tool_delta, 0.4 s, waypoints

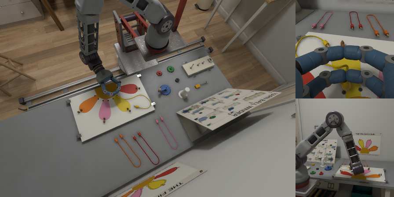R -113 704 278, 60 31 -73, -77 0 -64, 0, tips 18 -6 132, 18 5 133, -18 8 131, -18 -5 131. Base. Camera 790, 8 94 34, 100 -9 0

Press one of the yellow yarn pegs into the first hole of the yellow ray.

R497496502t500507495i500487492m500490494r500510494 B500500500
